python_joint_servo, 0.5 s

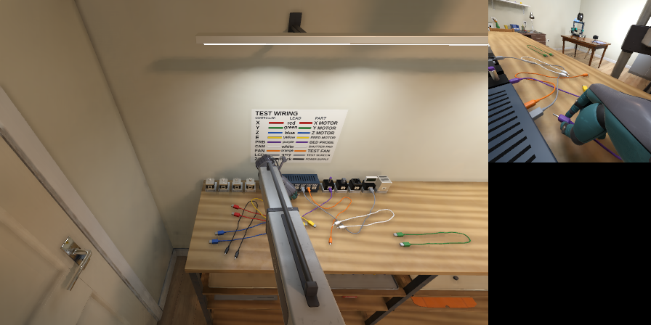R joints 14 78 257 -39 -103 165, 662 -309 893, 10 -49 -86, -98 -19 -1, 0, tips 16 39 122, 16 62 122, 6 35 83, -8 30 74, -17 31 66. Torso joints 714. Base. Camera 36 145 1704, 74 -23 -64, -30 -95 0
arm.servo_j([0.248, 1.361, 0.257, -0.681, -1.790, 2.885])
arm.gripper.move(0.000)
arm.move_thumb(0.016, 0.039, 0.122)
arm.move_index(0.016, 0.062, 0.122)
arm.move_middle(0.006, 0.035, 0.083)
arm.move_ring(-0.008, 0.030, 0.074)
arm.move_little(-0.017, 0.031, 0.066)
torso.move(0.714)
base.move(0.000, 0.000, 0.000)

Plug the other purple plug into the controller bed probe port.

arm.servo_j([0.248, 1.378, 0.254, -0.684, -1.805, 2.874])
arm.move_thumb(0.016, 0.047, 0.119)
arm.move_index(0.017, 0.055, 0.120)
arm.move_middle(0.006, 0.032, 0.076)
arm.move_ring(-0.008, 0.028, 0.067)
arm.move_little(-0.015, 0.030, 0.060)
